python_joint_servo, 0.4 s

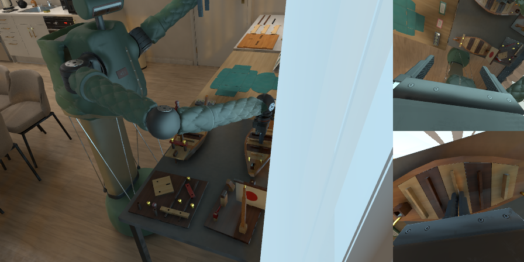R joints 87 21 -101 81 -92 77 -120, 866 9 77, 0 0 -100, 2 -100 0, 5. L joints 130 51 -87 119 -51 106 -98, 523 198 623, 0 0 -100, 14 -99 0, 110. Torso joints 691. Camera 1043 -1044 907, -36 73 -58, 92 39 -8
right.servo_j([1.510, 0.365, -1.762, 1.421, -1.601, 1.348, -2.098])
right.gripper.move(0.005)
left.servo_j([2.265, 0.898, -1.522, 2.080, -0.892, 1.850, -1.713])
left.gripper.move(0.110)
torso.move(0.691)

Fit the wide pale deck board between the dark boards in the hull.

right.servo_j([1.510, 0.364, -1.762, 1.420, -1.600, 1.348, -2.099])
right.gripper.move(0.018)
